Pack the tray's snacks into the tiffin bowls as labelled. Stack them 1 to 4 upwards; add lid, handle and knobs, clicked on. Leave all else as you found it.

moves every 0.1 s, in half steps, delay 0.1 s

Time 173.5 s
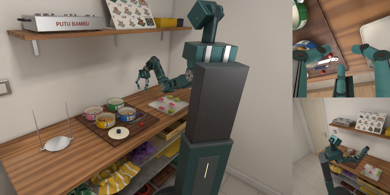C525 R499644604494600493600505493050t500467653i529517652m471516653e543619554

R501516498e500516500
R500532500e500532500
R500546500e500544500
R499552502e501548498
R500554500e501548498
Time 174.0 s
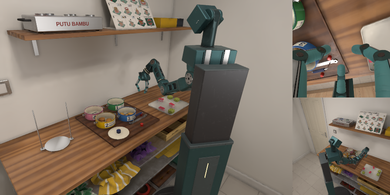C525 R499651604494600494600505493050t500467653i529517652m471516653e543627553

R500544500e501544498
R500540500e500542500
R500540500e500542500
R501540498e500542500
R500532500e499538502
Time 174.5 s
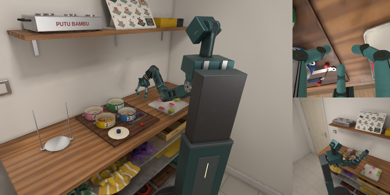C525 R499664604494600494600505493050t500467653i529517652m471516653e543639553

R500518500e498524503
hold
hold
hold
hold
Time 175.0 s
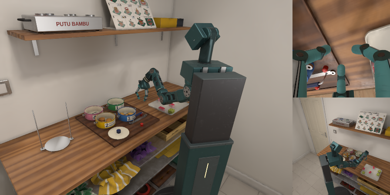C525 R499667604494600494600505494050t500467653i529517652m471517653e543642554

R520502510500504500500
R546502521503508499500t500499500i501500500m499501500
R571504533504514498500
R586504540504516498500t500498500i502501500m498501500
R594504542504516498500
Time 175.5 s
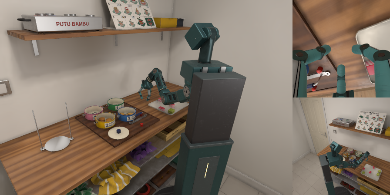C525 R508667608495600495599505488051t500466653i529517652m471517653e548643555

R594506542505516496500t500498500i502501500m498501500
R594506542507518497500
R593504544507518497500t500498500i502501500m498501500
R594504545507518497500
R593504544505516499500t500498500i502501500m498501500
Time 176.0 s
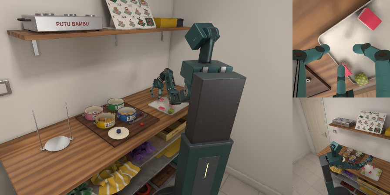C525 R536669621497600501596503471057t500463653i532518653m468518653e563643558

R594504542505516499500
R593504544505518499500t500498500i502501500m498501500
R593504544505518499500
R593504544507516497500t500498500m498501500
R591504543507516497500i501501500
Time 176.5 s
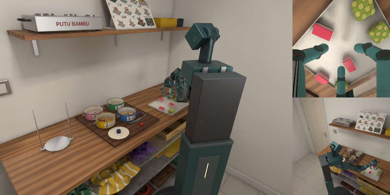C525 R561670633498600506590504456062t500461653i534520653m466520653e576638561

R587504541505516499500
R571504533504514500500
R549502523504510500500
R526500511
hold
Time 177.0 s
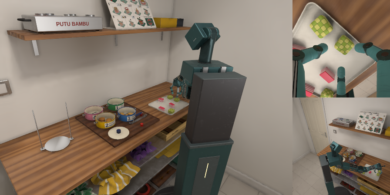C525 R579671642500600510584506446064t500460653i535520653m465520653e584632564

R497500501501500498500
hold
hold
R500516500
R499534502
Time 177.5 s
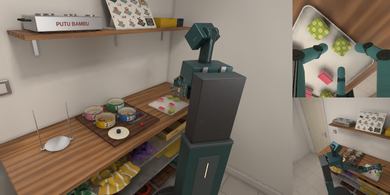C525 R580671642501599511584505446064t500460653i535520653m465520653e584633563

R499544502
R499544502
R500538500
R500530500
R500518500
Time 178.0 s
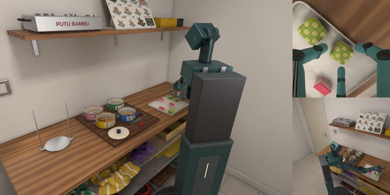C525 R580682642501599510584505446064t500460653i535520653m465520653e584635562

hold
hold
Rt500504500i497498500m503498500
Rt500506500i495497500m505497500
hold
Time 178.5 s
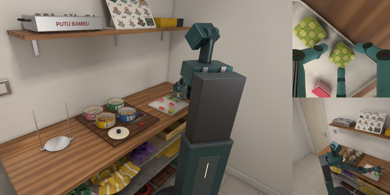C525 R580683642501599511584505446061t500462653i534519653m466520653e584636562

Rt500506500i495497500m505497500
Rt500506500i496497500m505497500
Rt500506500i495497500m505497500
Rt500506500i500500499m500500499
Rt500503499i496498499m504498499
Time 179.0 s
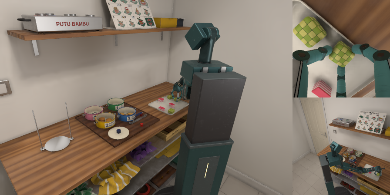C525 R580683642501599511584505446048t500470653i529517653m471517653e584636562

Rt500503498i494497498m506496498
Rt500503498i492496498m507496498
Rt500503499
Ri494497498
Rm506497499
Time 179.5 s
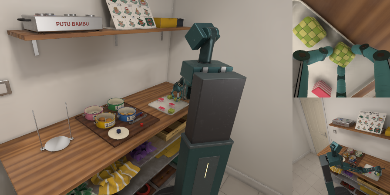C525 R580683642501599511584505446046t500472652i529517653m472516653e584636562

R500496500m506498498
R500474500
R498446499
R494418499499500502500
R483408494498498503500i494497499m506498499
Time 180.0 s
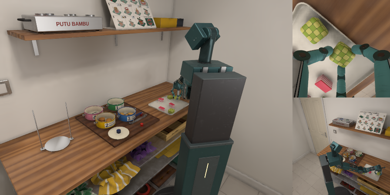C525 R579673642500599510584506446046t500472652i529517652m472516652e584633563

R449432484499496506500i494497499m506498499
R415468475497496510500i494497499m506498499
R396494468494496510500i494497498m506498498
R393498468497494510500i493497498m506498498
R396500468497494510500i493497498m506498498
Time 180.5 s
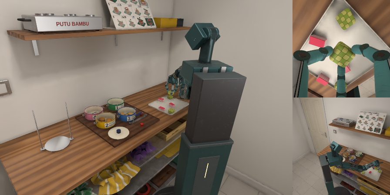C525 R557664636492599508585511449046t500472652i529517653m472516653e575636562

R396500468496494511500i494497498m506498498
R396496468496496511500i494498498m506499498
R396496468497496510500i494498498m506499498
R395494469498494511500i493498498m506499498
R395494469497494512500i493498498m506499499
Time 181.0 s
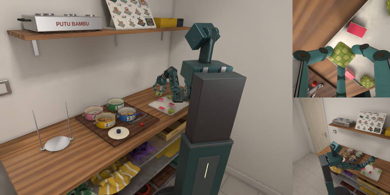C525 R529663627483598504586517453046t500472652i529517652m472516652e562641559

R397492469497494512500i493498498m506499499
R397490469497496512500t500502499i493498498m506499499
R397492469496496511500i493498499m507499499
R395494469497494510500i493498499m507499499
R395494469498494511500i493498499m506499499
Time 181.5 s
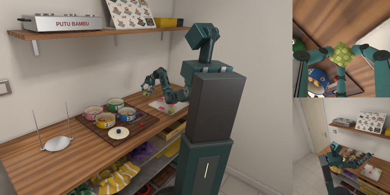C525 R500661618473596500587524456046t500472652i529517653m472516653e549642556

R396494468499496513500i493498498m506499498
R397494469497496512500i493498498m506499498
R397496469498496511500t500502500i493498498m506499498
R396498468500496512500i493498498m506499499
R397502466499496513500i493498498m506499499
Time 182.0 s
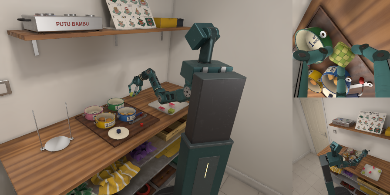C525 R472660610463593497585533459046t500472652i528516653m472516653e537640552

R396502468497496512500i493498498m506499498
R397502469497496512500i493498498m506498498
R397502469500496512500i493498498m506498498
R402504469500496512500i493498498m506499499
R420504473498498511500i493498498m506499499
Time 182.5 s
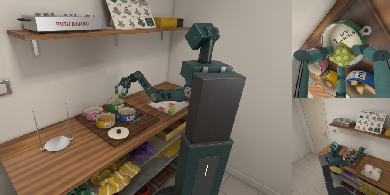C525 R444661601454588493583541462046t500472653i528516653m472516652e524634548

R446504481499498509500i493498498m506499499
R472502492i493498498m506498498
Ri493498498m506498498
Ri493498498m506498498
Ri493498498m506498499
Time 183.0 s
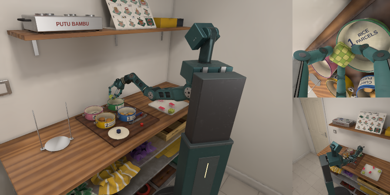C525 R436661598450587493582544463046t500472653i528516653m472516653e521631546

Ri493498498m506498499
Ri493498498m506498499
R500510500i493498498m506498498
R502528501i493498498m506498498
R502542501i493498498m506498498
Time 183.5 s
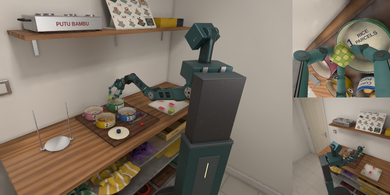C525 R436663599450587493582544463046t500472653i528516653m472516653e521631546

R500550500i493498498m506498498
R500548500i493498498m506498498
R501544498i493498498m506498498
R500532500t500501499i497499499m503499499
Rt500501500i499500500m500500501
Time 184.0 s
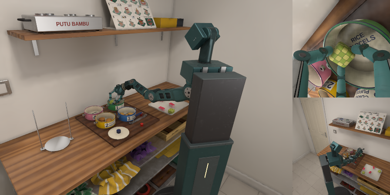C525 R436676599450587493582544463046t500472653i529517653m472516652e522633546

R500502500t500499500i501500500m499500500
Rt500498500i501501500m499501500
Rt500497500i502501500m498501499
hold
Rt500497500m499500500
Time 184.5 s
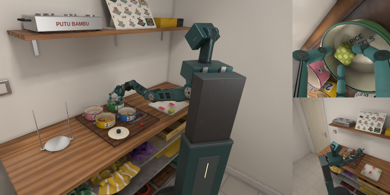C525 R436676599450587493582544463052t500469653i531518653m469518652e522633546

Ri499499500m501499500
Rt500498500
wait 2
R500474500
R500446500
R500418500
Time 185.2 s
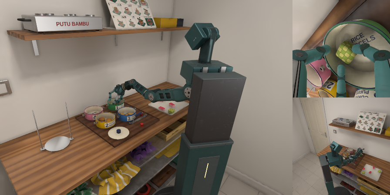C525 R436671599450586493582544463052t500466653i530517653m471517652e522633546

R506406501t500499500
R529422513501502494500
R559450526503506488500t500499500i501500500m499501500
R582484535504506486500t500499500
R594508542505506487500t500499500
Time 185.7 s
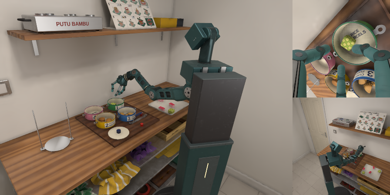C525 R447655603456590496583539461053t500465653i530517653m470517653e525632549

R598516543504506489500
R596514542504506489500t500499500i501501500m499501500
R596514542506508490500
R596514542506508490500t500499500
R596512542504508489500t500499500
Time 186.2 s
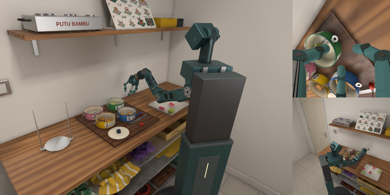C525 R474659615465594504584533457056t500464653i531518653m469518653e537639552

R596510542505508487500t500499500i501501500m499501500
R596510542507508488500t500499500
R596510542506508490500t500499500
R596510542506508490500
R598510543506508490500t500499500i501501500m499501500
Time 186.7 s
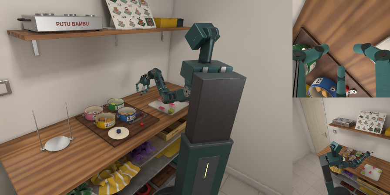C525 R498661625474596511584528453058t500463653i532519653m468519653e546641555

R598510543508508491500
R596512542508508491500t500499500
R596512542507508488500
R596512542506508490500t500499500i501501500m499501500
R596512542508508491500
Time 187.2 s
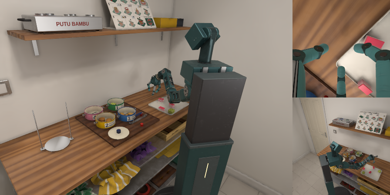C525 R527665638485597519582523448060t500461653i533519653m467519653e560641559

R596514542508508491500
R596514542508508491500
R596516542508508491500
R595516541508508491500
R592512541510508492500
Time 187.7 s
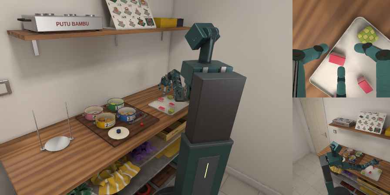C525 R553669650495596527580520443062t500461653i534520653m466520653e571638562

R574510533509506493500
R552508522505504496500
R526502511
R510500503
hold
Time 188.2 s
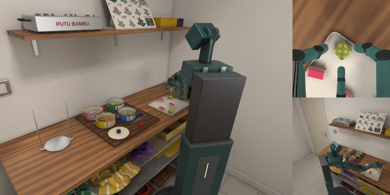C525 R566671655498595531579520442062t500461653i534520653m466520653e577635563

hold
R500518500
R500534500
R501544498
R500542500
R500538500
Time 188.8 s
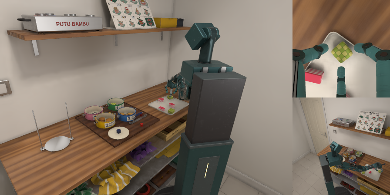C525 R566678655499595530579520442062t500461653i534520653m466520653e577638562

R500530500
R500518500
hold
R500500500
Rt500504500i496498500m503498500
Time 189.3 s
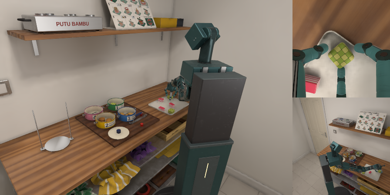C525 R566683655499595531579520442062t500461653i534520653m466520653e577638561

Rt500506500i494497500m505497500
hold
Rt500506500i494497500m505497500
Rt500500499i494497500m500500499
Ri494497499
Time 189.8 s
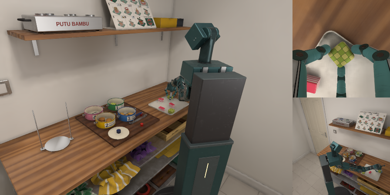C525 R566683655499595531579520442051t500466653i527516653m469518653e577638561

Rt500504499i497498499m504497499
Rt500507499i497498498m507496499
hold
hold
Rm505496499
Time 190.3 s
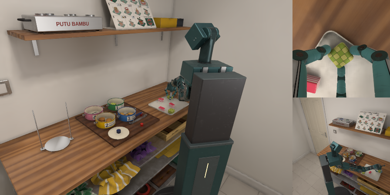C525 R566683655498595531579520442048t500467653i525515652m470517653e577638561

Rm505496499
hold
R500496500m505496499
R500476500m505496498
R500450500m505496498
R497422498501498498500m505495498
R487408495501494498500m504496499
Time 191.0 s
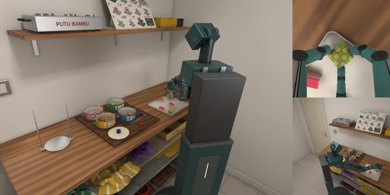C525 R566678655498595531579520442048t500467653i525515652m470517653e577637562

R453428481502488497500m504495499
R422464467503482495500m504495499
R404490461504478493500m505495499
R400496461504478493500m505495498
R400498461503480495500i499499500m505495498
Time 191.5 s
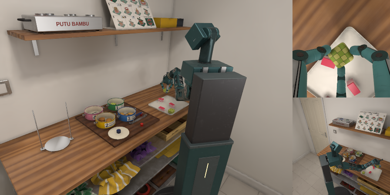C525 R549663648498594534587518455048t500467653i525515652m470517653e567640560

R403496460503480495500m505495498
R401496459504478493500m505495498
R400494461504478493500m505495498
R400494461502478492500m505495498
R402492462504478493500m504495498
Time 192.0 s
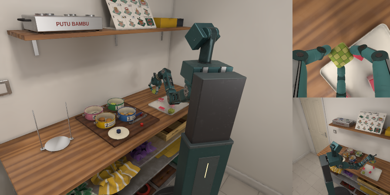C525 R522662637497593537595513473048t500467653i526515652m470517653e553644556

R400492461504478493500m504495498
R400494461504478493500m505495498
R400494461504478493500m505495499
R402496462504478493500m505495499
R402496462506478494500m505495499
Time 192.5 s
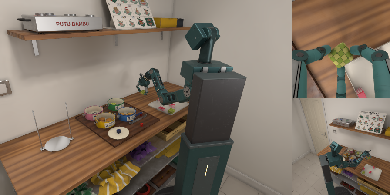C525 R497661628496592539599508492048t500467653i526515652m470517652e541642552

R400496461506480494500m505495498
R400498461507480492500m505495498
R400500461507480492500m505495498
R402502462507480492500m505495498
R402504462507480492500m505495498
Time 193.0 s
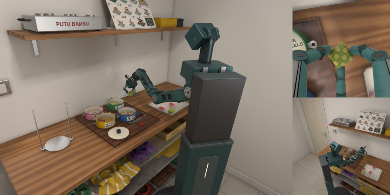C525 R468660617495590544599500513048t500467653i526515652m470517653e524635546

R402504462509480493500m505495498
R406504462509480493500m504495499
R425504469508484495500m504495499
R446502477505490496500m505495499
R474500489503494499500m505495498
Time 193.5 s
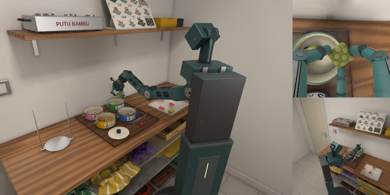C525 R445662608493587549596492528048t500467653i525515652m470518653e513626541

Rm505495498
R502500501m505495498
R502500501500500500500m505495498
Rm505495498
R500502500m505495498
